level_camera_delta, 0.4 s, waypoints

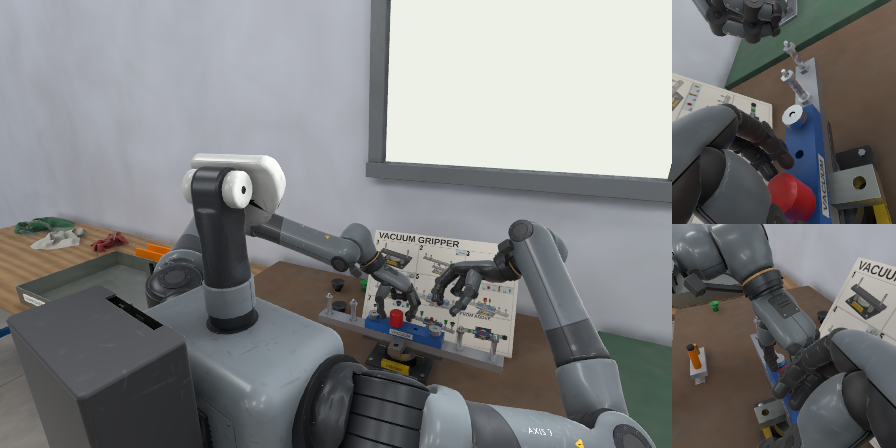R 238 417 703, -56 79 -24, -40 0 92, 35, tips 17 21 124, 26 73 125, 6 73 125, -13 40 67. L 148 512 812, 1 100 -1, -100 1 8, 47, tips 17 -15 124, 26 -79 125, 6 -79 125, -13 -40 66. Base. Camera 648, 0 31 95, 100 1 0

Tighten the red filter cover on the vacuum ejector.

R501500500500500500499t500500500i500500500m500500500r500500500 L498501502498424501499t500500500i500500500m500499500r500500500 B500500500
